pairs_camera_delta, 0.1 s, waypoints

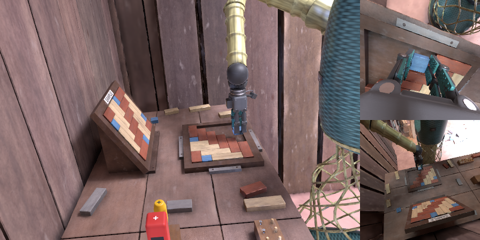R 252 27 1230, 11 90 42, 5 41 -91, 39. Base. Camera 642, -10 -90 -42

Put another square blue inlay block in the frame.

position x=+7 y=+3 z=-3 rotation rx=+0.1 ry=+1.7 rz=+0.9 grip=-38 | base forward=+0 left=+0 turn_left=+0.0
